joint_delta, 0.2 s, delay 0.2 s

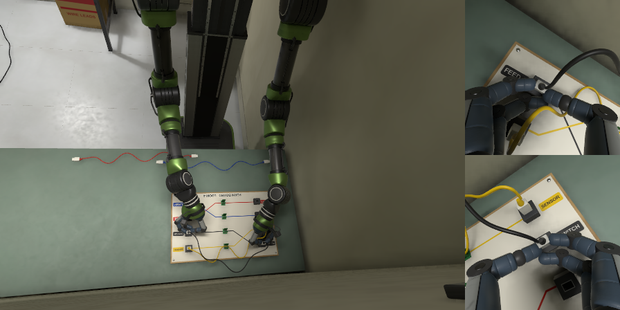R joints -9 10 76 41 -37 90, 674 -116 33, 57 -11 -82, -40 -90 -16, 1, tips 0 -9 127, 12 16 131, -12 1 125. L joints 0 20 62 51 -40 77, 733 176 33, 57 10 -82, 40 -90 17, 0, tips 0 9 127, 12 -16 131, -12 1 126. Torso joints 692. Base. Camera 844 -161 1162, -40 20 -89, 8 98 18

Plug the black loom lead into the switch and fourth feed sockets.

R499495515492493509499t500512492i500479489m500498499 L498492519492495512500t500488492i500519489m500505497 B500500500
